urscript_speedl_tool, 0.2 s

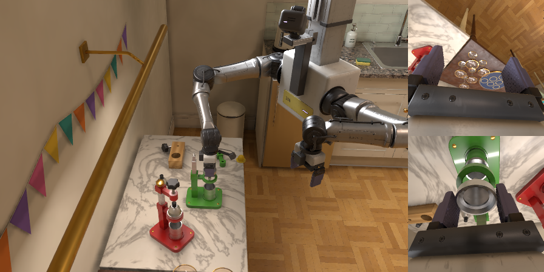R 26 1089 1294, 0 100 0, -6 0 -100, 59. L 342 829 965, 0 100 0, 44 0 -90, 94. Base. Camera 2057, 0 57 82, 100 0 0

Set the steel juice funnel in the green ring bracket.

speedl(in_tool([0.001, 0.000, 0.068, 0.00, 0.00, 0.00]), a=5) # right
rq_move(121) # right
speedl(in_tool([0.000, 0.000, 0.000, 0.00, 0.00, 0.00]), a=5) # left
rq_move(0) # left
set_base([0.000, 0.000, 0.00])
